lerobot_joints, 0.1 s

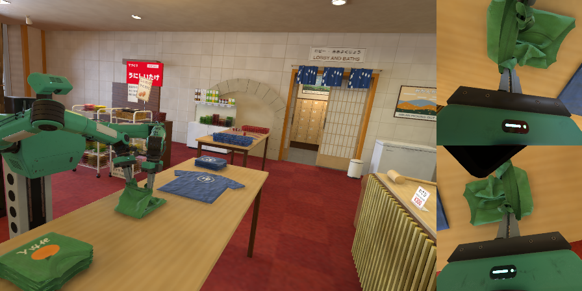R joints 114 -3 -110 100 -92 75 100, 522 115 136, 41 -8 -91, 2 -100 10, 4. L joints 97 31 -94 87 99 -84 -121, 651 121 136, 1 -11 -99, -6 99 -11, 3. Torso joints 547. Base. Camera 1372 -767 593, -39 90 -20, 91 41 10
{"right_j1.pos": 114.2, "right_j2.pos": -2.7, "right_j3.pos": -109.6, "right_j4.pos": 99.8, "right_j5.pos": -92.4, "right_j6.pos": 75.2, "right_j7.pos": 99.7, "right_grip.pos": 3, "left_j1.pos": 96.7, "left_j2.pos": 31.1, "left_j3.pos": -94.2, "left_j4.pos": 87.2, "left_j5.pos": 98.7, "left_j6.pos": -83.8, "left_j7.pos": -121.0, "left_grip.pos": 3, "t1.pos": 547.0, "forward.pos": 0.0, "left.pos": 0.0, "turn_left.pos": 0.0}

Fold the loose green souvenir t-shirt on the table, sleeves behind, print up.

{"right_j1.pos": 113.3, "right_j2.pos": -5.8, "right_j3.pos": -110.0, "right_j4.pos": 96.9, "right_j5.pos": -92.4, "right_j6.pos": 76.0, "right_j7.pos": 100.1, "right_grip.pos": 1, "left_j1.pos": 95.0, "left_j2.pos": 34.3, "left_j3.pos": -93.3, "left_j4.pos": 88.6, "left_j5.pos": 98.8, "left_j6.pos": -81.9, "left_j7.pos": -123.0, "left_grip.pos": 1, "t1.pos": 547.0, "forward.pos": 0.0, "left.pos": 0.0, "turn_left.pos": 0.0}
